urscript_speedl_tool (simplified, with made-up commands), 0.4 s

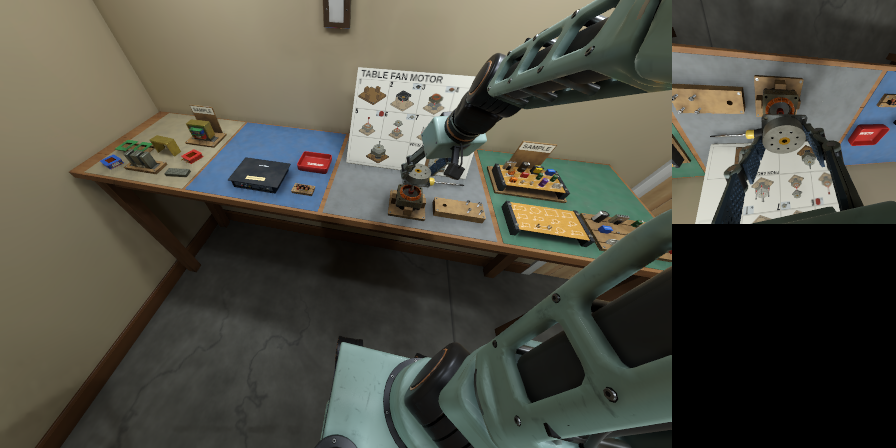R 221 381 490, -6 89 46, -99 0 -12, 67. Base. Camera 522, 0 78 63, 100 0 0

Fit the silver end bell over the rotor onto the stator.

speedl(in_tool([0.011, 0.001, 0.018, 0.02, 0.00, -0.01]), a=5)
rq_move(149)
set_base([0.000, 0.000, 0.000])
